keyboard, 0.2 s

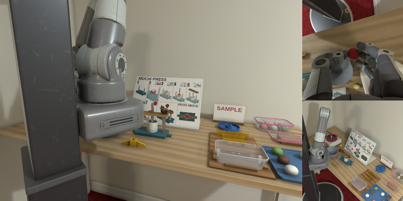R -338 245 811, -5 100 -9, -80 1 59, 30, tips 0 -25 175, 30 19 176, 0 29 179, -30 20 176. Base. Camera 355, 0 21 98, 100 -1 0

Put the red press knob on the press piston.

> d41 r21 w11 i1 e7 l2 x14
